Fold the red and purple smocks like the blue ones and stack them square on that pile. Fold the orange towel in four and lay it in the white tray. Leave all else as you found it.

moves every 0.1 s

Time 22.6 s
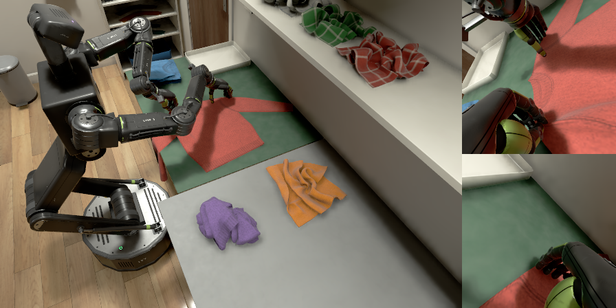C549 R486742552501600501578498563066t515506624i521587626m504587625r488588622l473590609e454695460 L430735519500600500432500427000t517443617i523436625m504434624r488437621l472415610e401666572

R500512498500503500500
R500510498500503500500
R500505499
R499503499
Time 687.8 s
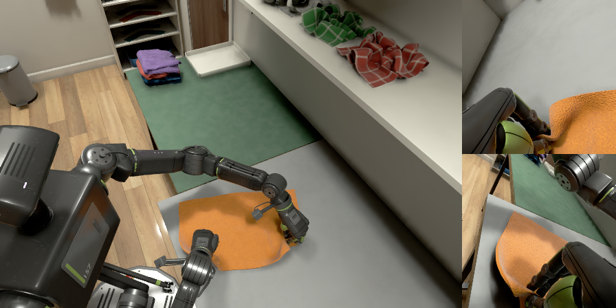C549 R476737354501599514505486599002t516530624i523546624m503548626r488547622l472549610e447724262 L551744366503600497429504571000t515467625i524452625m505450625r488453622l472451610e468704419

hold
hold
hold
R497495498 L498496500500501500500
R495490496 L498489499
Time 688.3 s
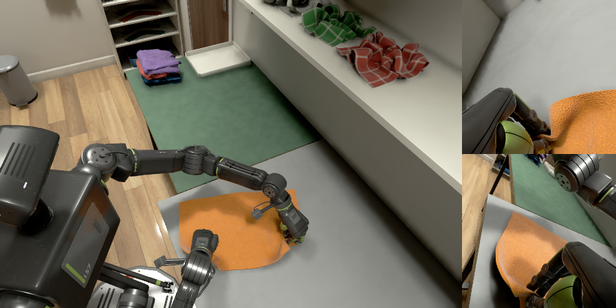C549 R476737354501599514505486599002t516530624i523546624m503548626r488547622l472549610e447724262 L551744366503600497430504571000t515467625i524452625m505450625r488453622l472451610e468704420

R493484493 L498480497499502499500
R492480491 L499473494498502498500
R492478490 L499471493498502498500
R494478490 L500472492498502498500
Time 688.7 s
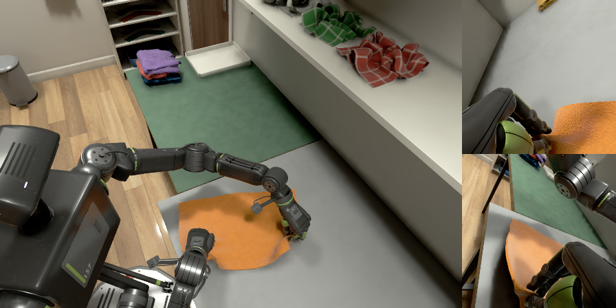C549 R473729351501599514505486599002t516530624i523546624m503548626r488547622l472549610e448721260 L551734364505600495432507573000t515467625i524452625m505450625r488453622l472451610e469701420

R495477489501500500500 L501473492498502498500
R496477487 L501473491498502498500
R498476486501501500500 L501474489498502498500
R499475485502501500500 L501474488498502498500
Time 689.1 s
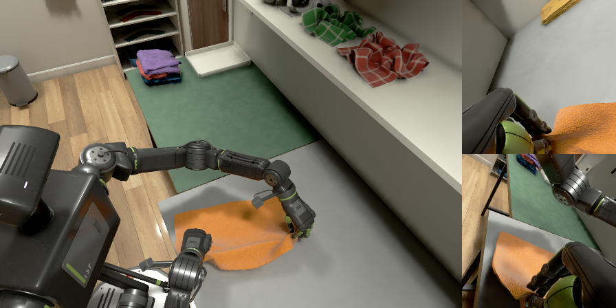C549 R472719346501599515506485599002t516530624i523546624m503548626r488547622l472549610e450718257 L552723360507599492434511574000t515467625i524452625m505450625r488453622l472451610e471698419

R500475483502501500500 L501475488498502498500
R501476482502501500500 L502476487498501498500
R502478484503501500500 L502479487498501498500e506490494
R502480486 L502482489498501499500
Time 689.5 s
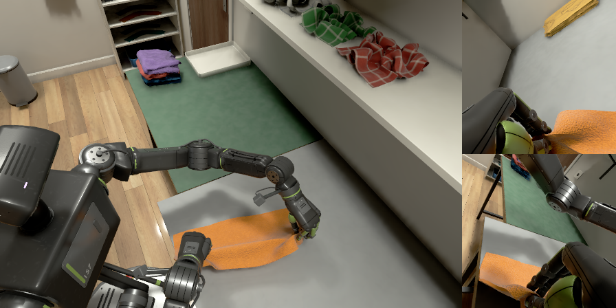C549 R473709339502598519508481598002t516530624i523546624m503548626r488547622l472549610e451714252 L553713355510599488436515575000t515467625i524452625m505450625r488453622l472451610e474694417

R502484488502500500500 L501486491498500499500
R501489492e500499498 L500490493499500499500
R500494496
hold
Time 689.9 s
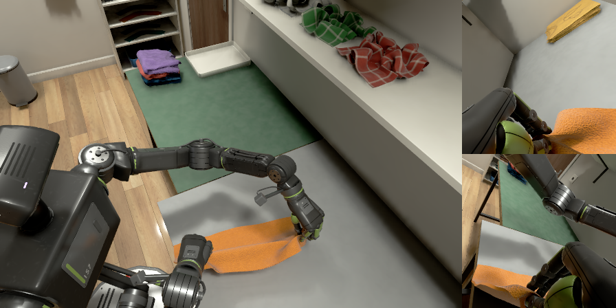C549 R474704335502598521508479597002t516530624i523546624m503548626r488547622l472549610e452712251 L554709352511599487437517575000t515467625i524452625m505450625r488453622l472451610e475692415

R499499499500501500500 L499499500
hold
hold
hold
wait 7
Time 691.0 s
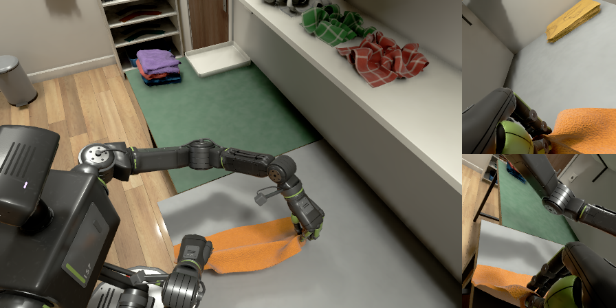C549 R474704335502598521509479597002t516530624i523546624m503548626r488547622l472549610e452712250 L554709352511599487437517575000t515467625i524452625m505450625r488453622l472451610e475692415

R500493497501500500500 L499493497499501499500
R500486493 L500486494
R500480489502501500500 L500479491499501499500
R500475487503501500500 L500474489498501498500
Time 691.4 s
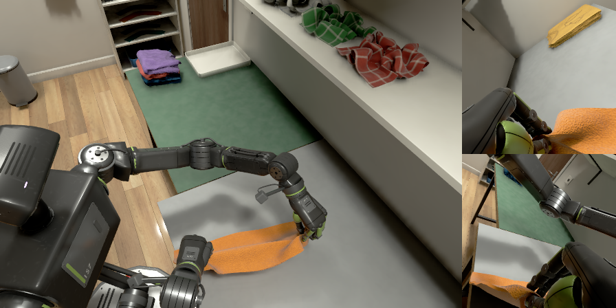C549 R474698332502597523510477597002t516530624i523547624m503548626r488547622l472549610e453710249 L554702349512598485438519576000t515467625i524452625m505450625r488453622l472451610e476690413

R500472486503501500500 L500471488497501498500
R501472486503501500500 L500471488498502498500
R501472486503501499500 L500471489498502498500
R501473486503501499500 L500471489498501498500
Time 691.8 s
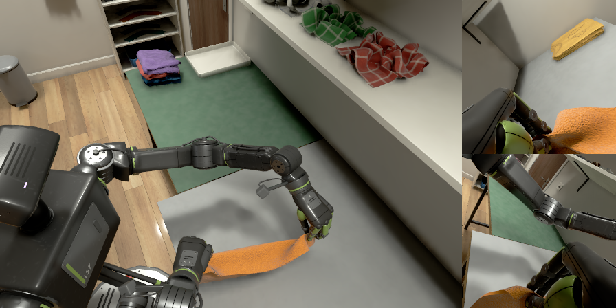C549 R475685326504596527511472595002t516530624i523547624m503548626r488547622l472549610e455704246 L555690344515597481440524577000t515466625i524452625m505450625r488453622l472451610e479684410

R500475487503500500500 L500474490498501498500
R500479489502500500500 L500478491498501498500t503470488
R500484492501501500500 L500483493
R500488495501501500500 L499488496499501499500
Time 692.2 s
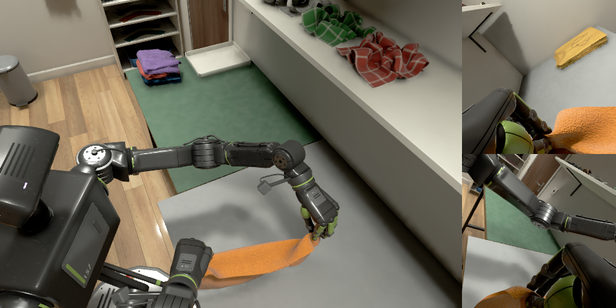C549 R475677322504595530512470595002t515530624i523547624m503548626r488547622l472549610e456699244 L555682340516596479442527577000t515466625i524452625m505450625r488453622l472451610e481680406

L499493498
hold
R498499500
hold
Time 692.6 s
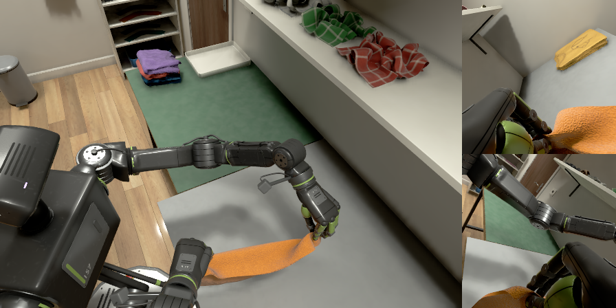C549 R475676321504595531512469594002t515530624i523547624m503548626r488547622l472549610e456699244 L555681340517596478442527577000t515466625i524452625m505450625r488453622l472451610e481679406

hold
hold
hold
hold
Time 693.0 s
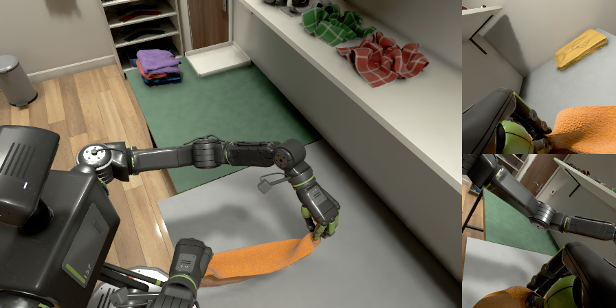C549 R475676321504595531512469594002t515530624i523547624m503548626r488547622l472549610e456699244 L555681340517596478442527577000t515466625i524452625m505450625r488453622l472451610e481679406

hold
hold
hold
hold
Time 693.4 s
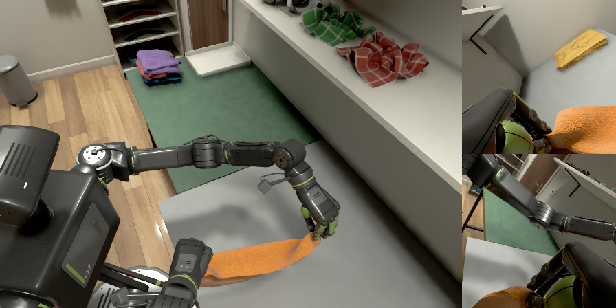C549 R475676321504595531512469594002t515530624i523547624m503548626r488547622l472549610e456699244 L555681340517596478442527577000t515466625i524452625m505450625r488453622l472451610e481679406

hold
B499503501
B496509502
R498499502 B493517504
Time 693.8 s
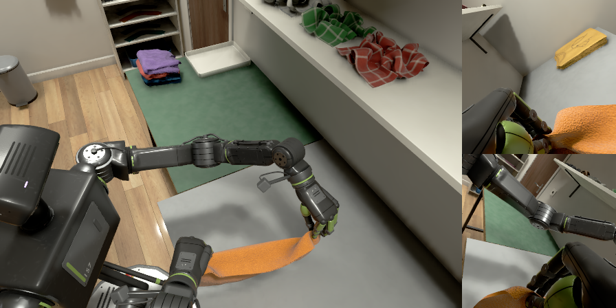C549 R475677323504595531511469594002t515530624i523547624m503548626r488547622l472549610e456699246 L555681342517596479442527577000t515466625i524452625m505450625r488453622l472451610e480679408

B490525507
R498499505 B487533510
B484539511
B481545512
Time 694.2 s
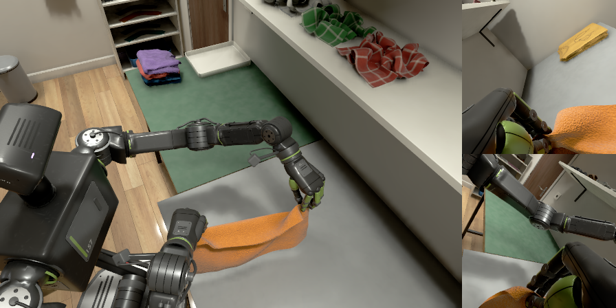C549 R471677343503595531508469595002t516530624i523547624m503548626r488547622l472549610e455699262 L550681364517596479440527575000t515466625i524452625m505450625r488453622l472451610e474679425

B479551514
B477555516
B475559517
B474561517
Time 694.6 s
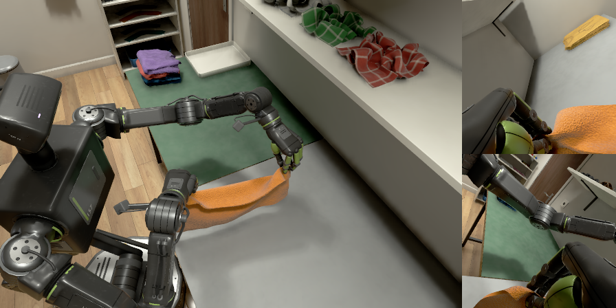C549 R462677373501595531504469595002t516530624i523547624m503548626r488547622l472549610e451699290 L540681398518596480436527572000t515466625i524452625m505450625r488453622l472451610e462679454

B474563517
B474564518
B474564518
B474562517
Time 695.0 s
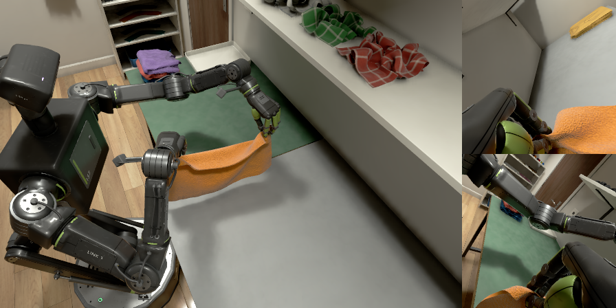C549 R452677407500595531499469595002t516530624i523547624m503548626r488547622l472549610e444699323 L528681436519596480432528568000t515466625i524452625m505450625r488453622l472451610e447679487

B475559516
B477555516
B479551515
B481546513
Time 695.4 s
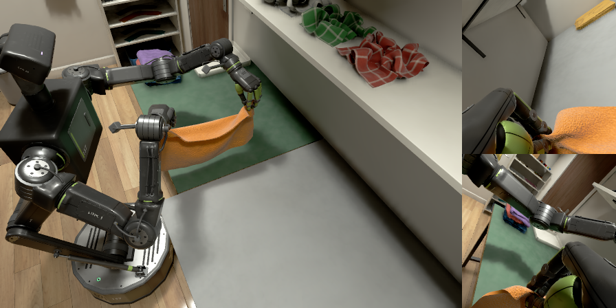C549 R441677435498595531494469595002t516530624i523547624m503548626r488547622l472549610e437699351 L516681468520596481429528565000t515466625i524452625m505450625r488453622l472451610e432679515

B483540511
B486533509
B490526507
B493518505
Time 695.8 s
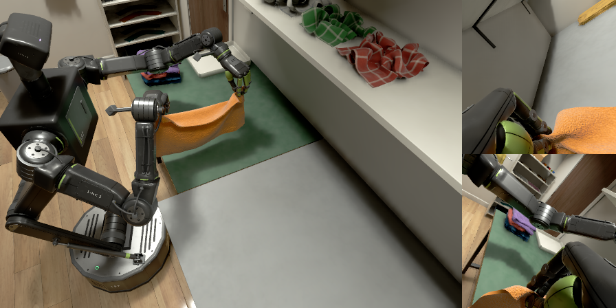C549 R434676450497595530492469595002t516530624i523547624m503548626r488547622l472549610e432699368 L508681485521596482428528563000t515466625i524452625m505450625r488453622l472451610e422679532

B496510503
hold
hold
hold
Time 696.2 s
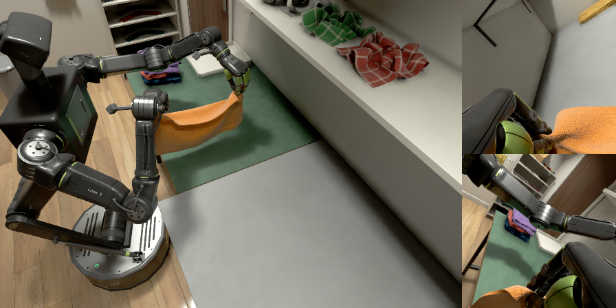C549 R434677451497595531492469595002t516530624i523547624m503548626r488547622l472549610e431699371 L508681486521596482427527563000t515466625i524452625m505450625r488453622l472451610e421679535

hold
hold
hold
R499499499 L499499499
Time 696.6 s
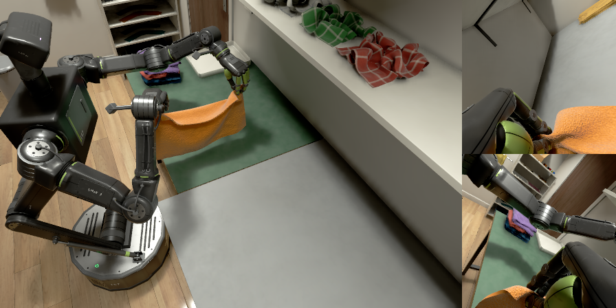C549 R433677452497595531491469595002t516530624i523547624m503548626r488547622l472549610e431699372 L507681487521596482427528563000t515466625i524452625m505450625r488453622l472451610e421679535

hold
hold
hold
hold
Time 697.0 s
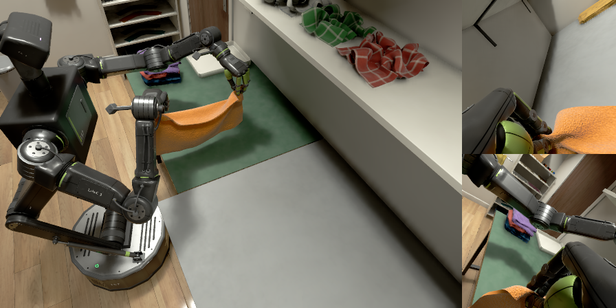C549 R434677452497595531491469595002t516530624i523547624m503548626r488547622l472549610e431699371 L507681487521596482427527563000t515466625i524452625m505450625r488453622l472451610e421679535

hold
hold
hold
hold
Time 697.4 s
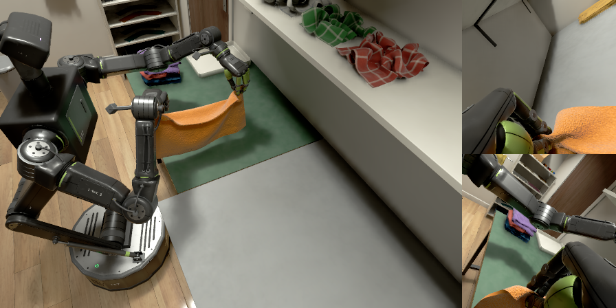C549 R433677452497595531491469595002t516530624i523547624m503548626r488547622l472549610e431699371 L507681487521596482427527563000t515466625i524452625m505450625r488453622l472451610e421679535

hold
hold
hold
hold
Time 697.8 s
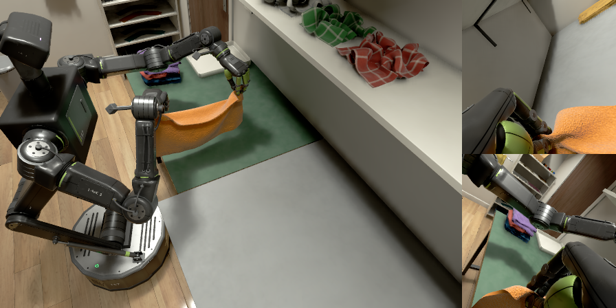C549 R433677452497595531491469595002t516530624i523547624m503548626r488547622l472549610e431699371 L507681487521596482427527563000t515466625i524452625m505450625r488453622l472451610e421679535

hold
hold
hold
hold
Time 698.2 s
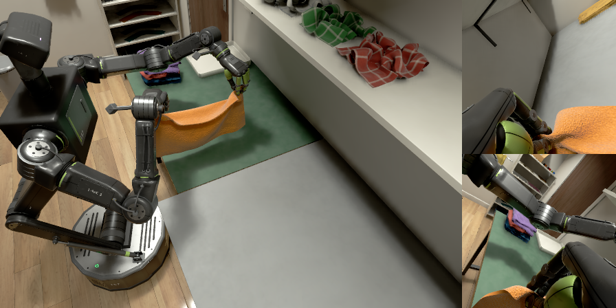C549 R433677452497595531491469595002t516530624i523547624m503548626r488547622l472549610e431699371 L507681487521596482427527563000t515466625i524452625m505450625r488453622l472451610e421679535

hold
hold
hold
hold
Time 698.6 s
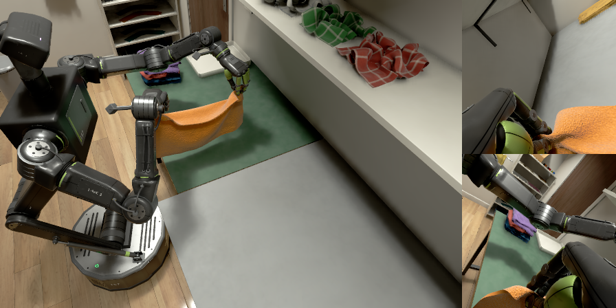C549 R433677452497595531491469595002t516530624i523547624m503548626r488547622l472549610e431699371 L507681487521596482427527563000t515466625i524452625m505450625r488453622l472451610e421679535

hold
hold
hold
hold
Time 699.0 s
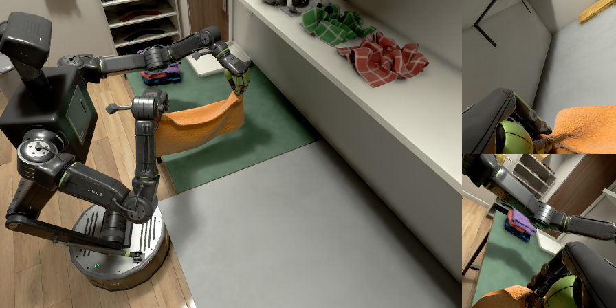C549 R433677452497595531491469595002t516530624i523547624m503548626r488547622l472549610e431699371 L507681487521596482427527563000t515466625i524452625m505450625r488453622l472451610e421679535

hold
hold
hold
hold
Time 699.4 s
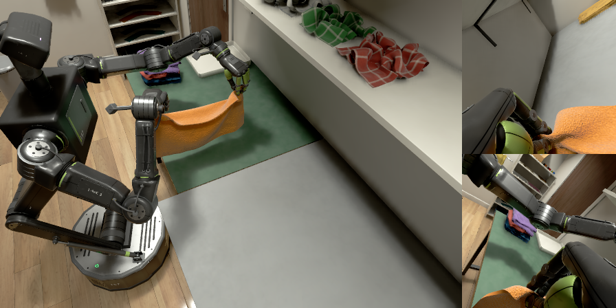C549 R433677452497595531491469595002t516530624i523547624m503548626r488547622l472549610e431699371 L507681487521596482427527563000t515466625i524452625m505450625r488453622l472451610e421679535

hold
hold
hold
hold
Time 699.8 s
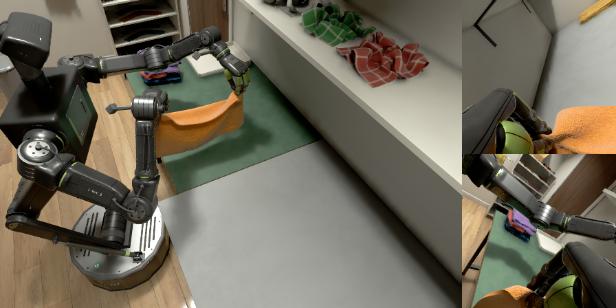C549 R433677452497595531491469595002t516530624i523547624m503548626r488547622l472549610e431699371 L507681487521596482427527563000t515466625i524452625m505450625r488453622l472451610e421679535

hold
hold
hold
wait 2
R498503503499500500500 L498503502500501500500
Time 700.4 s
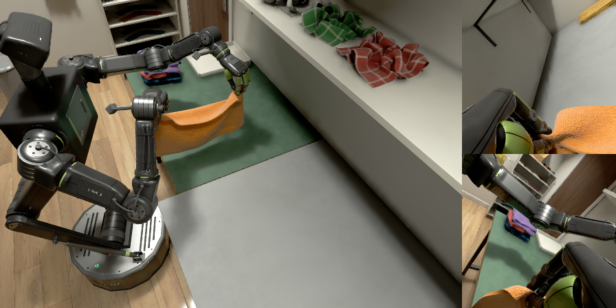C549 R433677452497595530491469595002t516530624i523547624m503548626r488547622l472549610e431699371 L507681487521596482427528563000t515466625i524452625m505450625r488453622l472451610e421679535

R496507506 L496509505500502500500
R494512510498500500500 L495515509500502500500
R493515513497500499500 L494518513500502500500
R492516516497500499500 L492519516
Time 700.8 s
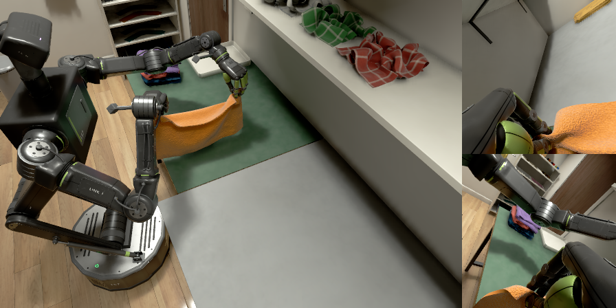C549 R431683456498596527491473596002t516530624i523547624m503548626r488547622l472549610e431701374 L506688492520596482429527565000t515466625i524452625m505450625r488453622l472451610e418683538

R491516517 L491518516501501501500
R490516517498500500500 L490517517501501502500
R490517517498500500500 L490516516501500502500
R491518517498500499500 L491516516502500502500
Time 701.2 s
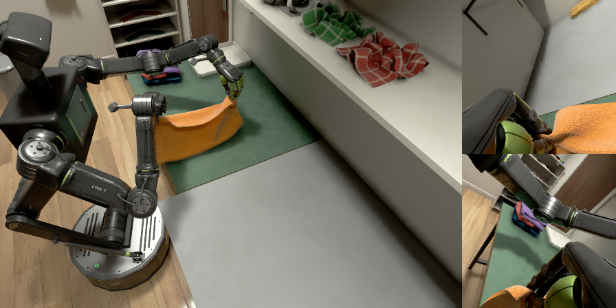C549 R428691465498597524491476597002t516530624i523547624m503548626r488547622l472549610e430704378 L502697499518597483429525566000t515466625i524452625m505450625r488453622l472451610e414688543

R492518515 L492517516
R492518514499500500500 L492518514502500501500
R492519514498500500500 L492518514502500502500
R491520514498500499500 L492517514
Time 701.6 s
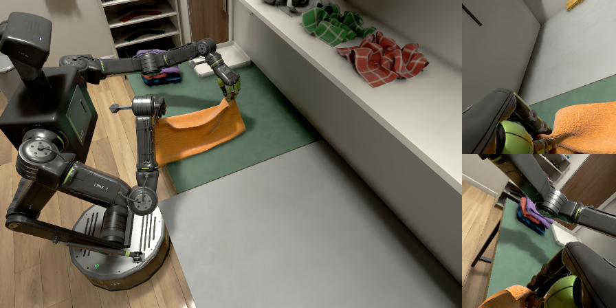C549 R424700471498598521491479597002t516530624i523547624m503548626r488547622l472549610e429708382 L499705506516598485429521567000t515466625i524452625m505450625r488453622l472451610e410692547

R492519514 L492518514501500501500
R492518515499500500500e498504506 L492517514501500501500
R491518515498500500500e501499503 L492516514501500502500
R491518515e500501506 L492515514501500502500
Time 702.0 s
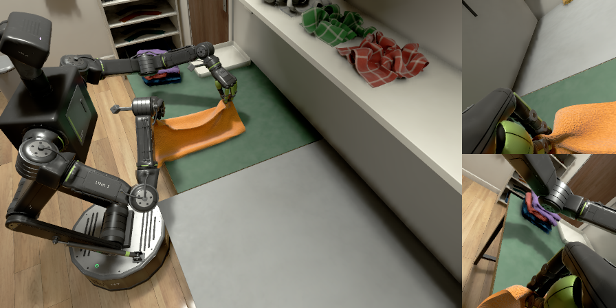C549 R421709478498598518491482598002t516530624i523546624m503548626r488547622l472549610e428710385 L495713513513598487428519567000t515466625i524452625m505450625r488453622l472451610e405696551

R492518515499500500500 L492515515502500501500
R491517516499500500500 L492515515
R490516517 L492515515501500501500
R491516516499500499500 L491515515
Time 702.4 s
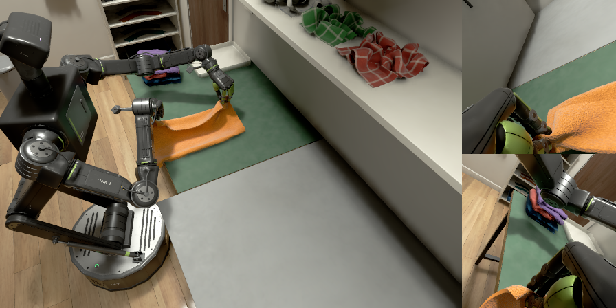C549 R417717486498599517491483598002t516530624i523546624m503548626r488547622l472549610e427713390 L492720520512599488428517567000t515466625i524452625m505450625r488453622l472451610e401698554

R491516516 L492513514501500501500
R491516517499500500500 L492513514
R491516517499500500500 L492512513501500501500
R491514515 L493511511
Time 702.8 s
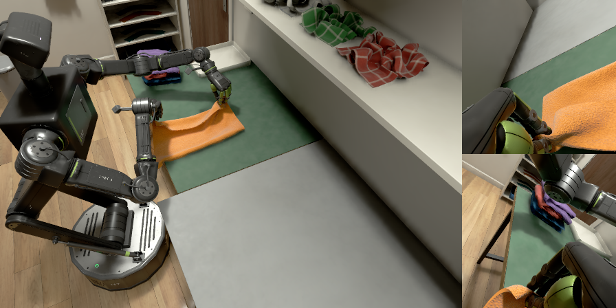C549 R414724494499599514491485599002t516530624i523546624m504548626r488547622l472549610e425715396 L489727527511599490428515567000t515466625i524452625m505450625r488453622l472451610e396701556

R492512513 L495508509
R494508509499500500500 L496506506501500501500
R496505506 L497503504
L498501502
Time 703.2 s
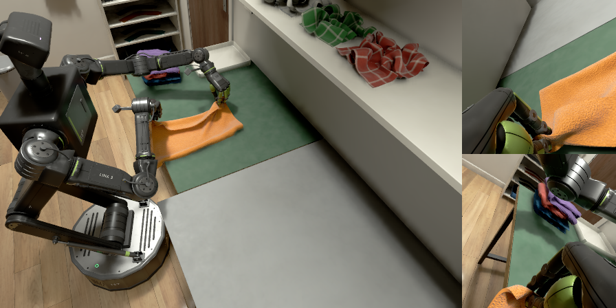C549 R412728498498599513491487599002t516530624i523546624m504548626r488547622l472549610e423717400 L488730530510599490428514567000t515466625i524452625m505450625r488453622l472451610e395701557

hold
R499499499
hold
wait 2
R497498502 L497498502
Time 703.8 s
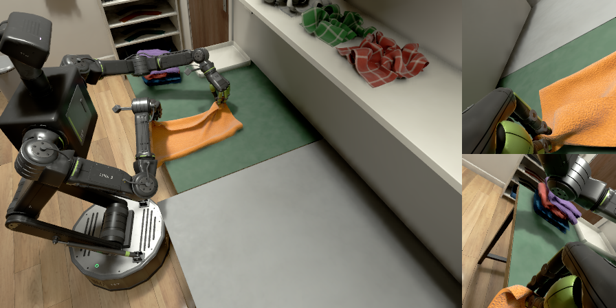C549 R412728498499599514491486599002t516530624i523546624m504548626r488547622l472549610e423717401 L488730530510599490427514567000t515466625i524452625m505450625r488453622l472451610e395701557

R495497506 L495497507
R493497511e503492511 L493496512
R492497515e508485512 L492495515
R492496516e509483513 L492495516
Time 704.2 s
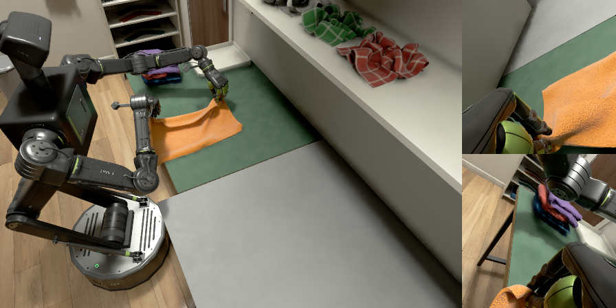C549 R410727503499599513491487599002t516530624i523546624m504548626r488547622l472549610e424714405 L485728535510599490428514567000t515466625i524452625m505450625r488453622l472451610e392700560

R491496516e509482513 L492495517
R491496515e508481513 L492494517
R491496515e507481514 L491494516
R492496514e506482513 L492495514
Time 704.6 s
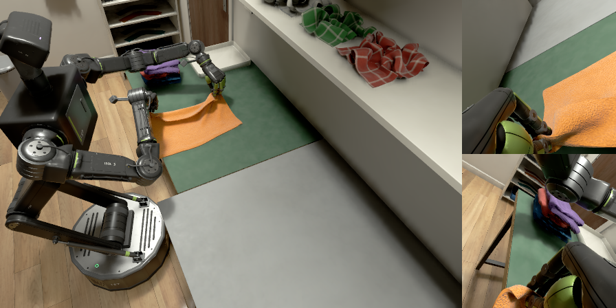C549 R406726511499599513491487599002t516530624i523546624m504548626r488547622l472549610e428706410 L482727543510599490428514567000t515466625i524452625m505450625r488453622l472451610e389699563

R493496512e505483512 L493496512
R495497508e504486508 L495496510
R497498505e503489506 L496497506
R498498502e502494503
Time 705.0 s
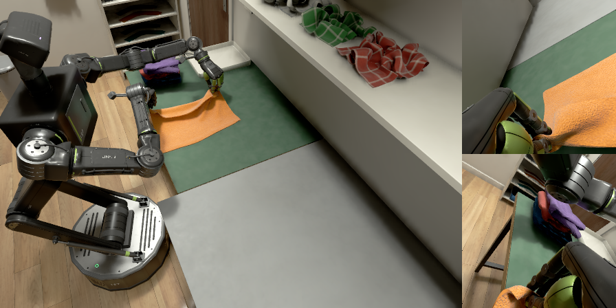C549 R404726515499599513491487599002t516530624i523546624m504548626r488547622l472549610e430699414 L480726548510599490428514567000t515466625i524452625m505450625r488453622l472451610e387698564

hold
hold
hold
hold
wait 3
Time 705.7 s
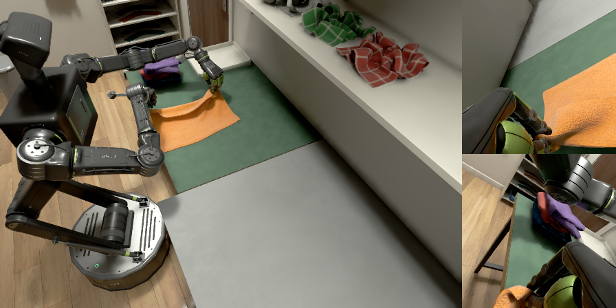C549 R404725515498599514491486599002t516530624i523546624m504548626r488547622l472549610e430699414 L480726548510599490428514568000t515466625i524452625m505450625r488453622l472451610e387698564

R501496495e503494497 L500495497
R503492490e507488492 L501492495
R506489485e510482488 L502489492500499499500
R507488482e512479483 L503488489
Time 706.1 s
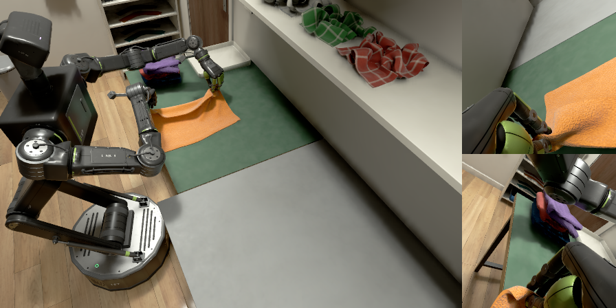C549 R406723512499599513491486599002t516530624i523546624m504548626r488547622l472549610e433694411 L481724546510599490427514567000t515466625i524452625m505450625r488453622l472451610e388697564

R508488480e511478481 L504488487500498500500
R508490479e508485480 L504491485
R509493478e505492480 L505492484501499500500
R509494478499500500500 L506494483501498501500
